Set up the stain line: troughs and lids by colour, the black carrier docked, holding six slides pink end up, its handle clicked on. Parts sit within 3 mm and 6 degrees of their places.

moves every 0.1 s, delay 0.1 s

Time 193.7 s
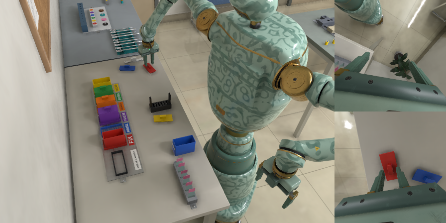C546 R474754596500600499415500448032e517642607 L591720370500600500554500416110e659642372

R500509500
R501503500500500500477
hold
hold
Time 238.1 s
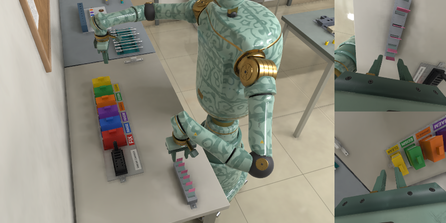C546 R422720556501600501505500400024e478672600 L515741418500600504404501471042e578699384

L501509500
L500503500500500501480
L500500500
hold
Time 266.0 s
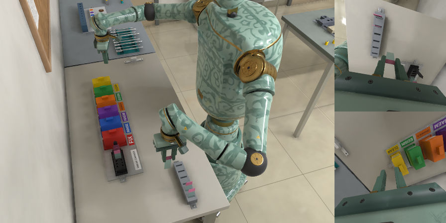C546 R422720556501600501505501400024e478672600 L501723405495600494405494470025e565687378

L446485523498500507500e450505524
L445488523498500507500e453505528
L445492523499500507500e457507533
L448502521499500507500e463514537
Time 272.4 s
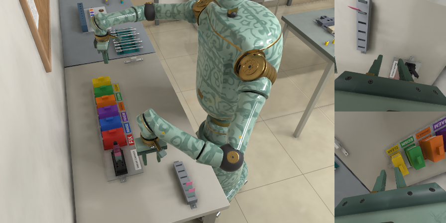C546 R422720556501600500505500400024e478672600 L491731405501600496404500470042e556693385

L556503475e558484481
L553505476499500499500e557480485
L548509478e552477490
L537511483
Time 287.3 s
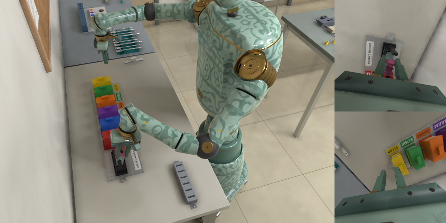C546 R422720556501600501505501400024e478672600 L456737417477597490407475471025e536700403

L503502501500500499500
L501501500501500496500
L499501500502500494500
L497501499502500493500
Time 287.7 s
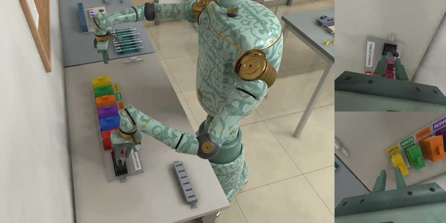C546 R422720556501600501505501400024e478672600 L457739417479597491407477471025e535700403

L498501499502500493500
L498501499502500494500
L498503500501500495500
L497503499501500495500
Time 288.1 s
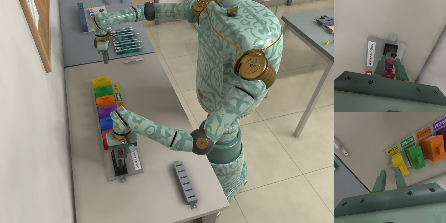C546 R421720556501600501505501400024e478672600 L456739416488599494405486471025e531697406

L498503500502500495500
L498503499502499495500
L498504499501499496500
L498504500501500496500
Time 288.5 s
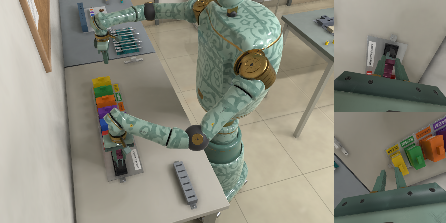C546 R421720556501600501505501400024e478672600 L454741416496600496405495470025e527695409

L499504500
L500505499500500498500
L500505499500500498500
hold
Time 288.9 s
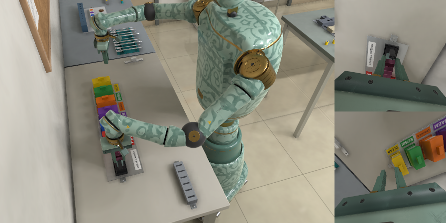C546 R422720556501600501505501400024e478672600 L453743416500600497405499470025e524694411

hold
L501500500
L501500500
hold
hold
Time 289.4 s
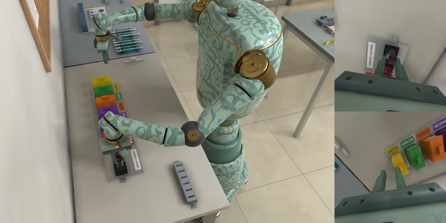C546 R422720556501600501505500400024e478672600 L453744416501600497405500470025e524694411

L500499500500500500510
hold
hold
hold
R501497501500500500510 L501496500
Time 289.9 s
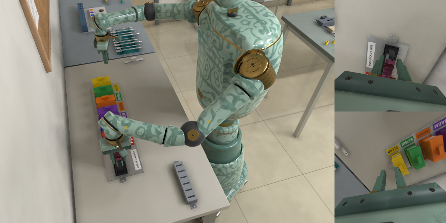C546 R422720556501600501505500400024e478672600 L453744415501600497405501470035e524694411

R502492503 L501491500
R507488511500498500500 L503481497
R515489523500496500500 L509469493501500500500
R520494532500495501500 L517461487
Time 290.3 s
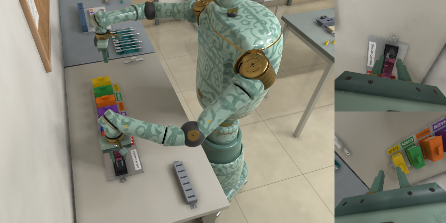C546 R423717558501600501506501400034e478670602 L454740415501600497405501470035e524693410

R522501535500495500500 L526460480501500500500
R518507528500496500500 L530463476501500500500
R511510516 L530468476502500500500
R505509507500499500500 L525478480e521482469
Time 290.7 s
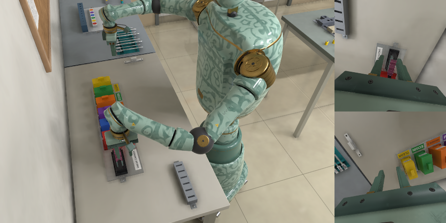C546 R430717571500600500512500401034e487669615 L463724408500600498405500470035e531688398

L517491487e516488480
L510499493
hold
hold
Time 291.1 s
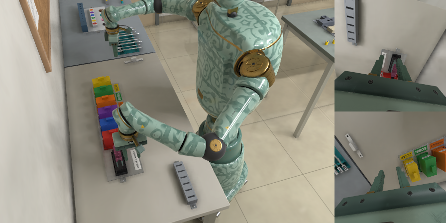C546 R432719573500600500513500401034e489669616 L471719402500600500405500470035e538683389

hold
L500500500
B503502504
B508506512
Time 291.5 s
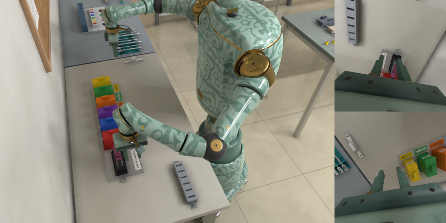C546 R432719573500600500513500401034e489670616 L471719402501600500405501470035e538683389

B514510521
B518513527
B521516531
B522517533
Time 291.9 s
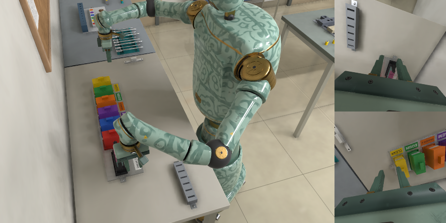C546 R423719557500600500520500402034e480670607 L473719389501600500407501464035e541683382

R501499501 B522516533
B519514530
B515511524
B510508516
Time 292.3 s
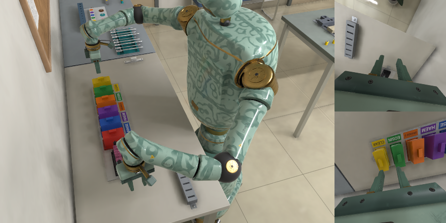C546 R413719534500600500529500404034e465669588 L479719371501600500410501455035e546683370

hold
hold
hold
hold
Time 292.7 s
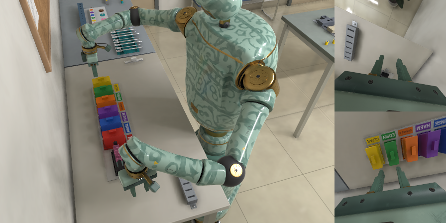C546 R412719529500600500530500405034e461669582 L480719368501600500411501454035e548683367

hold
hold
hold
hold
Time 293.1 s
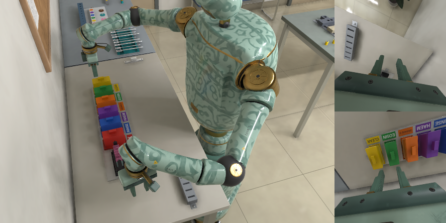C546 R412719529500600500530500405034e461669582 L480719368501600500411501454035e548683367

R502496505
R505494511
R511497523
R516504536
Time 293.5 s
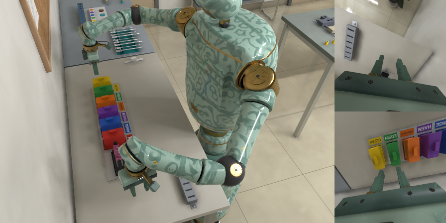C546 R413718532500600500530500405034e462668584 L480719368501600500411501454035e548683367

R520510546
R522514551
R522517552
R522518552500499500500
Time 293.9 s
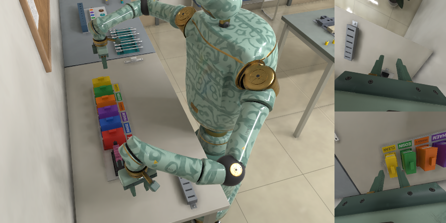C546 R421723552500600500530500405034e473663598 L480719368501600500411501454035e548683367

R522519552
R522519552
R522518551
R522518551
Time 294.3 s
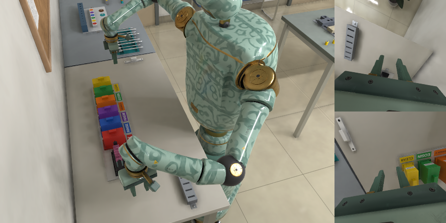C546 R429730571500600500531500405034e487651608 L480719368501600500411501454035e548683367

R522518552
R522519552
R522520551501500500500e516491505
R522520549
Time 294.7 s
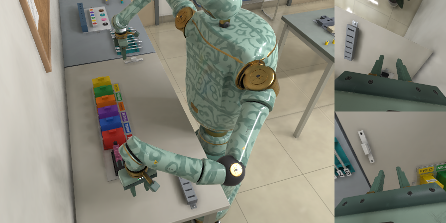C546 R439739595500600500531500405034e495642611 L480719368501600500411501454035e548683367

R520520545
R517520539
R511517527
R506513515
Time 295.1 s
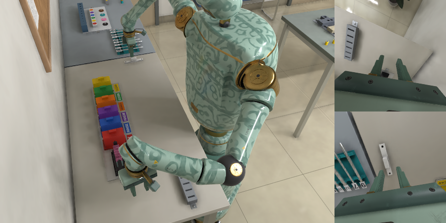C546 R447748613500600500531500405034e499642613 L480719368501600500411501454035e548683367

R503506505
R501501501
hold
R500500500500499501500
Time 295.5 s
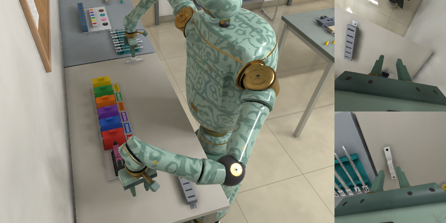C546 R448750615500600500531500405034e498643613 L480719368501600500411501454035e548683367

hold
R500500500500500500500
hold
hold
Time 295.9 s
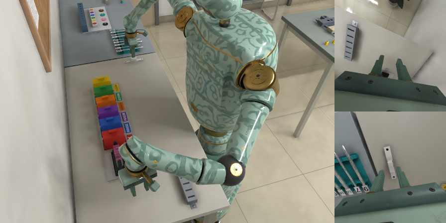C546 R448750615499600500531500405034e498643613 L480719368501600500411501454035e548683367

hold
R502503499
R503507499
R503514499
R502519499500501500500
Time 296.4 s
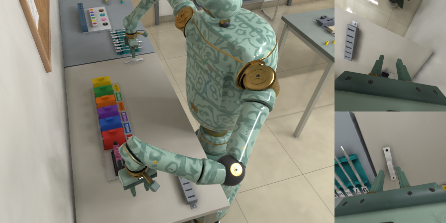C546 R448752615500600500531500405034e498643612 L480719368501600500411501454035e548683367

R501517499
R500511500
R500505501
R501501500501500500473
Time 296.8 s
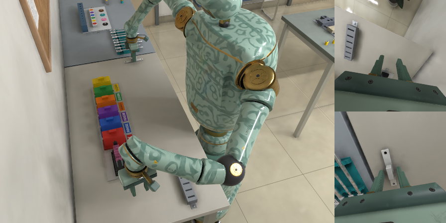C546 R449758615500600500531500405034e495647612 L480719368501600500411501454035e548683367

hold
hold
R500500500
R500499500
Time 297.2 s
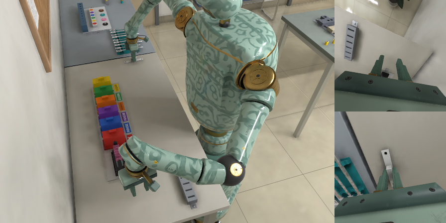C546 R449759615500600501531501405013e494647612 L480719368501600500411501454035e548683367

R500493499
R500485495500499500500
R501476483499496500500
R501470469499492500500
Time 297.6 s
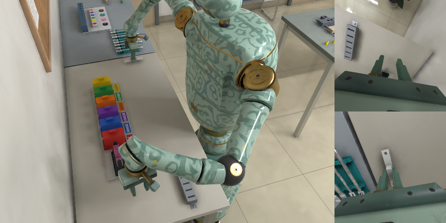C546 R449755613500600501532501405013e496646612 L480719368501600500411501454035e548683367

R501472455500489499500
R500479445500487499500e503495500
R500486440500486500500e496505499
R500490438499486500500
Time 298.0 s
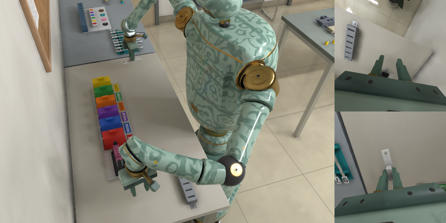C546 R449744594500600501547501412013e499640612 L480719368501600500411501454035e548683367

R501492438499486500500
R501493438500485500500
R500494438500485500500
R500494438499485499500
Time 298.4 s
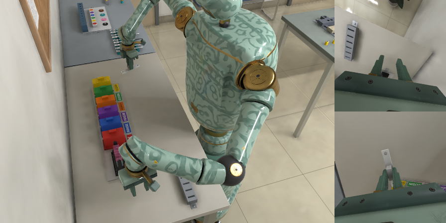C546 R449741568499600501565501424013e493645611 L480719368501600500411501454035e548683367

R501493438499486499500
R501493437500486500500
R500493437500485500500
R500493438500485500500
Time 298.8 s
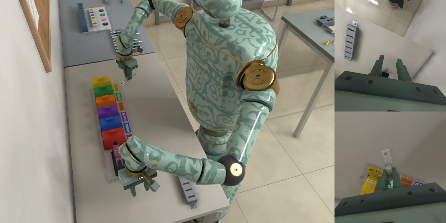C546 R450738542500600501579501439013e481659605 L480719368501600500411501454035e548683367

R501492438500486500500e464533461
R501493438500486500500
R501493438499485500500
R501493438499485500500
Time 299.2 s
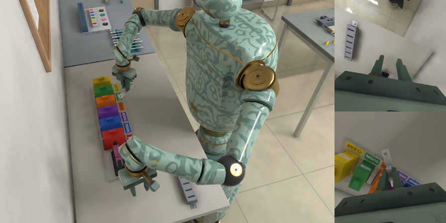C546 R450735516500600501590501457013e466674588 L480719368501600500411501454035e548684367

R501492439500485500500
R501492439500485500500
R501493438499486500500
R501493438499486500500
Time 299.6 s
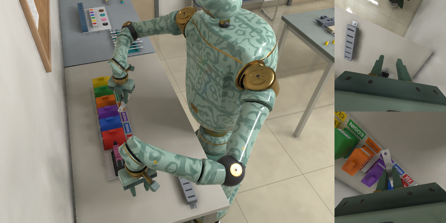C546 R450733490500600501598500478013e455680564 L480719368501600500411501454035e548683367

R501493439499485500500
R501492438499485501500
R501493438499486501500e502502438
R501493439500486500500e508501438
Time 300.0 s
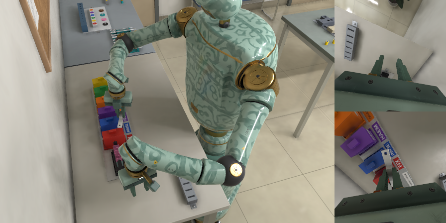C546 R450730467500600501600500497013e451681538 L480719368501600500411501454035e548683367

R501494439499485500500
R501496439499485501500
R501501443499486501500
R500505450499489500500
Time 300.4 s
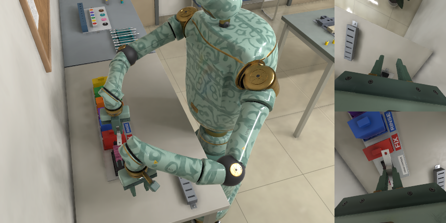C546 R451728438500600502598500521013e456680512 L480719368501600500411501454035e548683367

R499509467498493500500
R499511483498496501500
R499508495499498501500
hold
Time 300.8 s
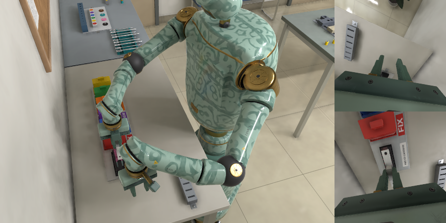C546 R451731425500600501595500530013e465679496 L480719368501600500411501454035e548683367

R500501501
hold
hold
hold
hold
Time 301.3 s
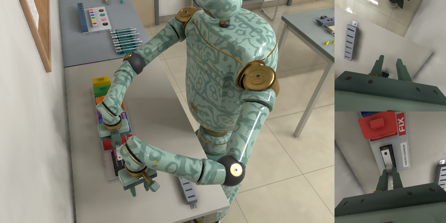C546 R451732425500600501595500531013e465680496 L480719368501600500411501454035e548683367

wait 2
R498501500
R497502501
R497506501
R498510501
R499509500
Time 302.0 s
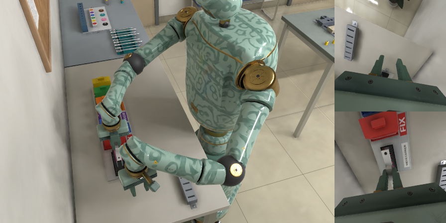C546 R450733425500600501595500530013e465680496 L480719368501600500411501454035e548683367

R500506500
hold
hold
R500500501500501500500
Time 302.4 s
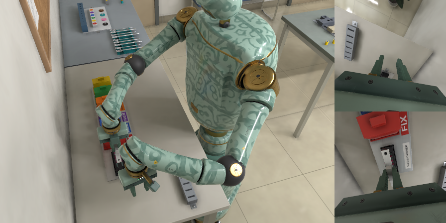C546 R450736425500600500595500531013e466681496 L480719368501600500411501454035e548683367

R500502500
R501505500500500500500
R501508501
R500511501
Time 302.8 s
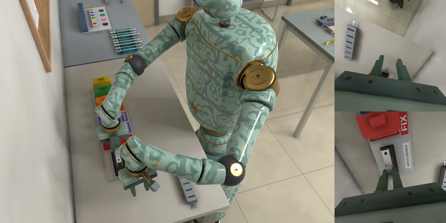C546 R450736425500600500595500530013e466681496 L480719368501600500411500454035e548683367

R500513501
hold
hold
hold
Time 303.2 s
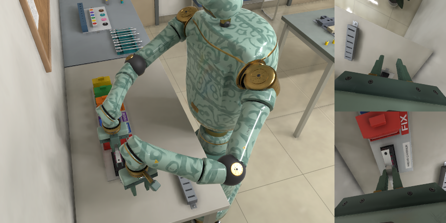C546 R450736425500600499595500530013e466682496 L481719368501600500411500454035e548683367

R500508501
R500504501
R500501501
R501497501
hold
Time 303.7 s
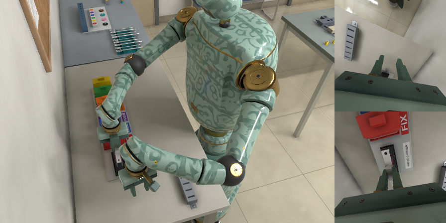C546 R449736425500600500595500530013e466682496 L480719368501600500411501454035e548684367

R501497500
hold
R500498500
hold
